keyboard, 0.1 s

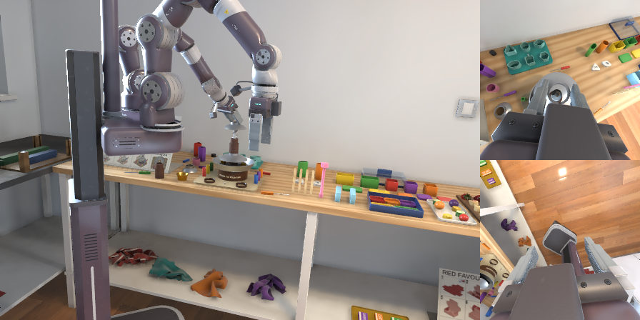R 68 201 967, 0 100 0, -35 0 -94, 94. L -5 248 1677, 50 70 51, 71 1 -71, 45. Base. Camera 1337, 1 25 97, 100 -6 0

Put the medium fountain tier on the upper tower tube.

L> f12 x8
